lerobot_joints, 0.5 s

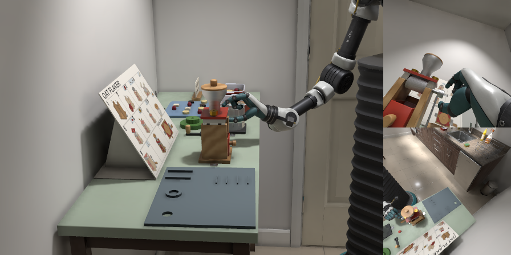R joints 3 15 68 -136 -46 160, 547 -334 129, 90 -36 -24, 17 -22 96, 24, tips 16 19 124, 15 72 126, 6 43 73, -10 41 63, -22 39 58. Torso joints 444. Base. Camera 1592 870 609, -56 -76 -32, -80 60 -4
{"j1.pos": 2.9, "j2.pos": 15.4, "j3.pos": 68.2, "j4.pos": -136.4, "j5.pos": -45.8, "j6.pos": 160.3, "grip.pos": 25, "thumb_x.pos": 15.8, "thumb_y.pos": 18.8, "thumb_z.pos": 124.2, "index_x.pos": 15.2, "index_y.pos": 71.9, "index_z.pos": 125.8, "middle_x.pos": 6.4, "middle_y.pos": 43.3, "middle_z.pos": 73.4, "ring_x.pos": -9.9, "ring_y.pos": 40.7, "ring_z.pos": 63.4, "little_x.pos": -21.7, "little_y.pos": 38.8, "little_z.pos": 58.1, "t1.pos": 444.2, "forward.pos": 0.0, "left.pos": 0.0, "turn_left.pos": 0.0}

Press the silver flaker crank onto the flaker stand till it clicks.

{"j1.pos": -12.4, "j2.pos": 14.4, "j3.pos": 99.4, "j4.pos": -96.8, "j5.pos": -32.8, "j6.pos": 122.6, "grip.pos": 22, "thumb_x.pos": 15.2, "thumb_y.pos": 21.8, "thumb_z.pos": 124.2, "index_x.pos": 15.1, "index_y.pos": 71.4, "index_z.pos": 125.8, "middle_x.pos": 6.3, "middle_y.pos": 43.6, "middle_z.pos": 73.7, "ring_x.pos": -9.9, "ring_y.pos": 40.8, "ring_z.pos": 65.7, "little_x.pos": -21.1, "little_y.pos": 38.9, "little_z.pos": 59.2, "t1.pos": 444.2, "forward.pos": 0.0, "left.pos": 0.1, "turn_left.pos": 0.0}
